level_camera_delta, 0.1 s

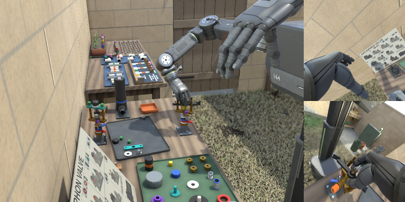R 132 519 1150, 14 99 5, 53 -3 -85, 27, tips 12 20 104, 20 59 105, 5 59 105, -9 34 53, -18 33 49. L 154 132 430, 0 100 0, 96 0 29, 81, tips 13 10 103, 18 -89 104, 3 -90 105, -11 -90 102, -24 -88 86. Base. Camera 1522, -1 40 91, 100 3 0

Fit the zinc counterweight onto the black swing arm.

R498480500502500502501t500500500i500500500m500500500r500500502l500500501 L500500500 B500500500
